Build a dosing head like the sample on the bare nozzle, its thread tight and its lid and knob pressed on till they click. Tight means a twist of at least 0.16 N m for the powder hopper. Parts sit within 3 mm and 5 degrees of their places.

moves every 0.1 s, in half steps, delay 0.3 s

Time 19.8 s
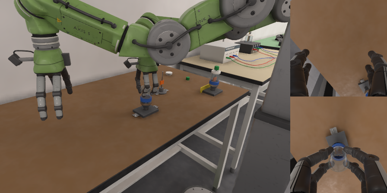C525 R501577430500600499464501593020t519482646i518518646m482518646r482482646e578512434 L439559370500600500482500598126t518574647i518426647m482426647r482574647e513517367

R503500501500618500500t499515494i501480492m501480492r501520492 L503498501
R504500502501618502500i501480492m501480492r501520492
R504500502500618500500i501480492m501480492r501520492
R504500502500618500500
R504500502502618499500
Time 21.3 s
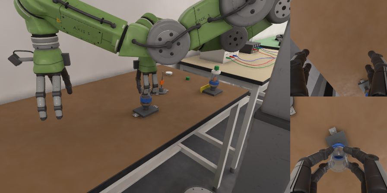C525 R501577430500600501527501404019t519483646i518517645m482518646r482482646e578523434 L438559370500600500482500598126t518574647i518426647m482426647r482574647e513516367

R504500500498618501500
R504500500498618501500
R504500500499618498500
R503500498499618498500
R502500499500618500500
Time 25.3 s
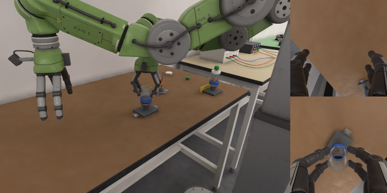C525 R501578430500600500599500487038t519473646i518527647m482527647r482473647e578521434 L438559370500600500482500598126t518574647i518426647m482426647r482574647e513516367

R503500501500388500500
R502498499500388500500
R502498499501388502500
R503498501498388501500
R503500501498388501500
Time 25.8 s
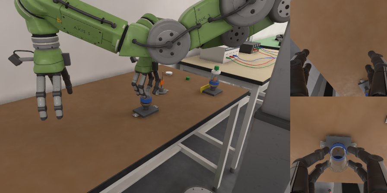C525 R501578430500600500561500579038t519473646i518527647m482527647r482473647e578518434 L438559370500600500482500598126t518574647i518426647m482426647r482574647e513516367

R503498501500388500500
R504498500500396500500
R503500501500434500500
R502500499
R502498499
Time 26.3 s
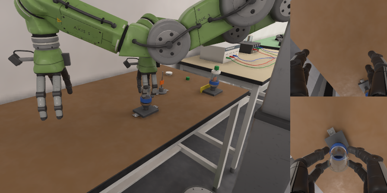C525 R501578430500600500462500593038t519473646i518527647m482527647r482473647e578515434 L438559370500600500482500598126t518574647i518426647m482426647r482574647e513516367

hold
Rt500502501i500497500m500497500r500503500
R503498501500502500500t500504501i500494500m500495500r500506500
R503498501500506500500t500504500m500494500
Rt500506500i500494500m500494500r500506500e503474501
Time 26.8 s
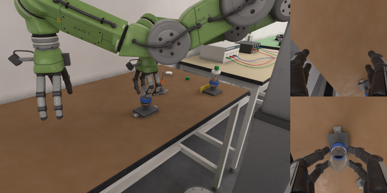C525 R501578430500600500437500578038t519473646i518527647m482527647r482473647e578514434 L438559370500600500482500598126t518574647i518426647m482426647r482574647e513516367

R503500498501504502500t500503499i500497499m500497499r500503499e502476499 Le500502500
R503500498501504502500t500507498i500491497m500492497r500509497
R503500501500506500500t500509497i500486495m500487495r500513495
R503500501498520501500t500509497i500485495
R503498501500538500500
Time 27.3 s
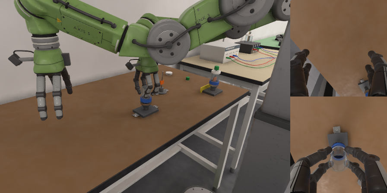C525 R501578430500600500440500580026t519479647i518521647m482520646r482480647e578511434 L438559370500600500482500598126t518574647i518426647m482426647r482574647e513516367

R504498500500570500500i500487495
R504498500501598502500
R503498501501610502500i500486495m500489496r500512496
R503498501500612500500t499510496i500485494m500487495r500514495
R503498501500612500500t499511496i500483494m500485495r500516494
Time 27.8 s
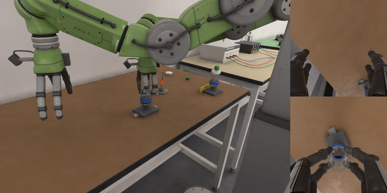C525 R501578430500600500476500597022t519481646i518519646m482518645r482482646e578512434 L438559370500600500482500598126t518574647i518426647m482426647r482574647e513516367

R503498501500612500500t499512495i500482493m500485494r500517493
R503498501500612500500
R503498501500612500500
R503498501502612499500
R503498501502612499500
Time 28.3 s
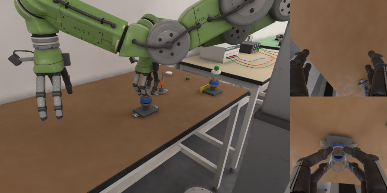C525 R501578430500600500571500570021t519481646i518518646m482517645r482482646e579516434 L438559370500600500482500598126t518574647i518426647m482426647r482574647e513516367

R503498501500612500500
R504498502500612500500
R504498502500614500500
R504498502500614500500
R504498502500612500500
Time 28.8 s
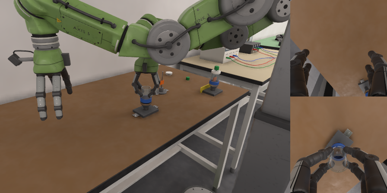C525 R501578430500600500596500474021t519481646i518518646m482517645r482482646e578520434 L438559370500600500482500598126t518574647i518426647m482426647r482574647e513516367

R504498502502612499500
R505498501502612499500e497506499
R505498501500612500500
R505498501500612500500
R505498501500612500500
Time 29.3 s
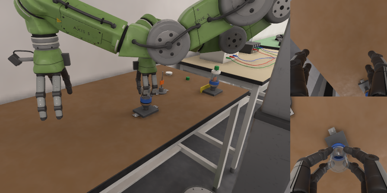C525 R501578430501600500525500403021t518481646i518518646m482517645r482483645e578524434 L438559370500600500482500598126t518574647i518426647m482426647r482574647e513516367

R505498501500612500500
R505498501500612500500
R504498500500612500500
R504498500500612500500
R504498500500612500500
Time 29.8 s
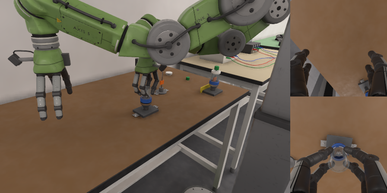C525 R501578430500600500429500429021t518482645i518518646m482518645r482483645e577527434 L438559370500600500482500598126t518574647i518426647m482426647r482574647e513516367

R504498500500612500500
R504498500500614500500
R504498500500606500500
R504498500500566500500
R504498500500524500500
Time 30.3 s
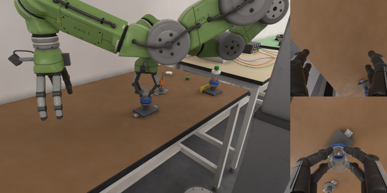C525 R501578430500600500403500525021t518481645i518518646m482517645r482483645e577530434 L438559370500600500482500598126t518574647i518426647m482426647r482574647e513516367

hold
hold
R504498500500496500500t500508497i500486495m500488496r500512496
R504498500500492500500t500503499i500495499m500496499r500504499
Rt500499500i500501500m500501500r500499500
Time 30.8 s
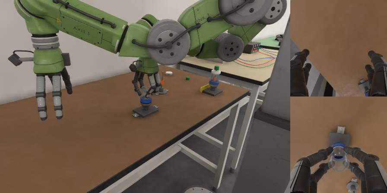C525 R501578430500600500421500562021t518482645i518518646m482517645r482483645e577532434 L438559370500600500482500598126t518574647i518426647m482426647r482574647e513516367

R504498500500496500500t500499500i500501500m500501500r500499500
R503498501500496500500t500498500i500501500m500502500r500499500
R503498501500492500500t500497500i500501500m500502500r500498500
R503498501498480501500t499496500i500503500m500504500r500496500
R503498501498462501500t499496500
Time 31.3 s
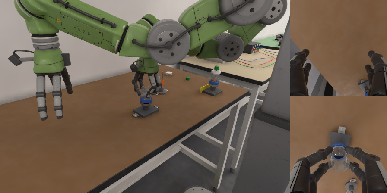C525 R501578430500600500419500558025t519480646i518521647m482519646r482481646e577531434 L438559370500600500482500598126t518574647i518426647m482426647r482574647e513516367

R502500499500430500500t500499500i500503499
R502500499500402500500m500502500r500498500
R502498499500390500500t500499500i500502500m500502500r500497500
R503498501500388500500t500498501m500502501
R503498501500388500500m500502501
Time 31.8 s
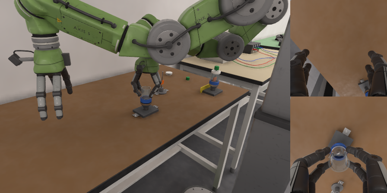C525 R501578430500600499402500522033t518476646i518524646m482523646r482477646e577531434 L439559370500600500482500598126t518574647i518426647m482426647r482574647e513516367

R503498501500388500500
R504500500500388500500r500499501
R502500499500388500500
R502498499500388500500
R503498501500388500500
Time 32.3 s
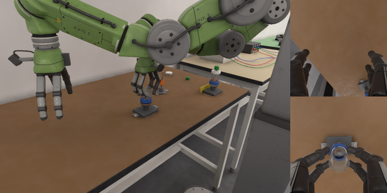C525 R501578430501600500432500427036t519474647i518526646m482526647r482475646e577528434 L438559370500600500482500598126t518574647i518426647m482426647r482574647e513516367

R503498501498388501500
R503498501498388501500
R504500500500388500500
R502500499501388502500
R502498499501388502500
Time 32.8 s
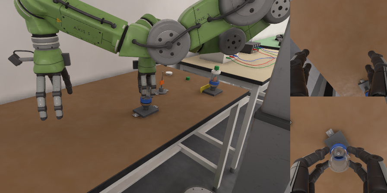C525 R501578430501600500529499404036t519474647i518526646m482526647r482474647e577526434 L438559370500600500482500598126t518574647i518426647m482426647r482574647e513516367

R503498501500388500500
R504498500500388500500
R503500501500388500500
R503498501500388500500
R503498501500388500500
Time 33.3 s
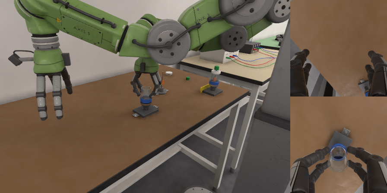C525 R501578430501600500597499477036t519474647i518526646m482526647r482474647e578523434 L438559370500600500482500598126t518574647i518426647m482426647r482574647e513516367

R502498499498388501500
R502498499498388501500
R503500501500388500500
R504500500500388500500
R503498501499388503500
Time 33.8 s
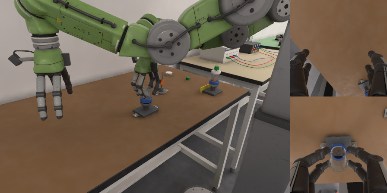C525 R501578430500600500569500573036t519474647i518526646m482526647r482474647e578519434 L438559370500600500482500598126t518574647i518426647m482426647r482574647e513516367

R503498501498388501500
R503500501500388500500
R502498499500396500500
R502498499500436500500
R503498501500476500500
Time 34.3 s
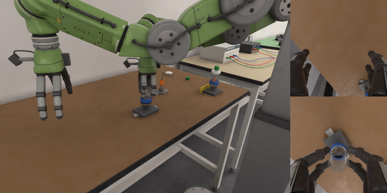C525 R501578430500600500472500596036t519474647i518526646m482526647r482474647e579516434 L439559370500600500482500598126t518574647i518426647m482426647r482574647e513516367

Re503470501
Re503470501
hold
hold
R503500498500504500500t500503500i500498500m500497500r500504500
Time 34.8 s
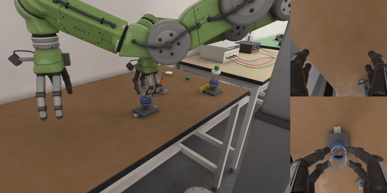C525 R501578430500600500437500577036t519474647i518526646m482526647r482474647e578513434 L438559370500600500482500598126t518574647i518426647m482426647r482574647e513516367

R503502498500506500500t500505500i500496500m500494500r500506500
R502502499500506500500t500505500i500496500r500506500
Rt500505500i500496500m500495500r500505500
R503498501501504502500i500496500
R504498500501508502500t500502499i500497499m500496498r500504498
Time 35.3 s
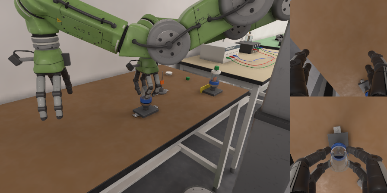C525 R501578430500600500439500579030t519478647i518524646m482522647r482478647e578512434 L438559370500600500482500598126t518574647i518426647m482426647r482574647e513516367

R503498498500520500500t500508497i500490497m500488496r500511496
R502498499500538500500t500510496i500487495m500485494r500514495
R503498501500568500500m500486495r500512496
R503498501500596500500i500487496e500508500
R503496501501610502500t500509497i500486496m500486495r500513496
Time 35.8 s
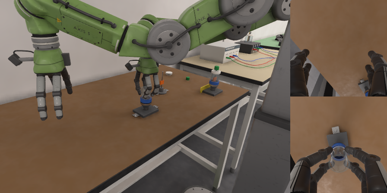C525 R501579430500600500449500586024t519481646i518521646m482519646r482483646e579512434 L438559370500600500482500598126t518574647i518426647m482426647r482574647e513516367

R503496501501612502500t500511496i500485494m500484494r500515494
R503498501500612500500t499512495i500483493m500483493r500517493
R503498501500612500500
R503498501501612502500m500483493
R503496501501612502500t500512495r500518493
